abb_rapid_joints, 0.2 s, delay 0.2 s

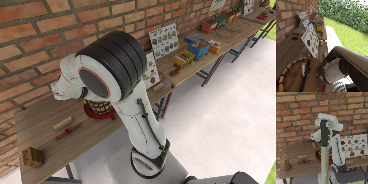R joints -21 11 122 -65 78 138, 526 4 234, 32 -8 -94, -30 -96 -2, 1, tips 22 51 176, 22 83 178, 9 64 89, -15 61 79, -31 59 72. Torso joints 581. Base. Camera 1 110 862, 50 -39 -77, -62 -79 0
MoveAbsJ [-21.2,11.4,122.0,-65.0,77.6,138.4], vmax, fine, tool0;
g_MoveTo 1.4;
Set_thumb [21.6,50.7,176.2];
Set_index [22.4,82.6,177.9];
Set_middle [9.3,64.3,88.7];
Set_ring [-14.6,60.5,79.4];
Set_little [-31.0,59.1,72.4];
Set_torso [581.2];
Set_base [0.0,0.0,0.0];

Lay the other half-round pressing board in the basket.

MoveAbsJ [-21.2,14.4,118.9,-65.7,78.9,137.3], vmax, fine, tool0;
g_MoveTo 0.0;
Set_thumb [23.8,67.4,170.6];
Set_index [24.4,68.0,172.9];
Set_middle [9.3,64.2,88.5];
Set_ring [-14.2,60.3,79.4];
Set_little [-30.3,59.1,72.4];
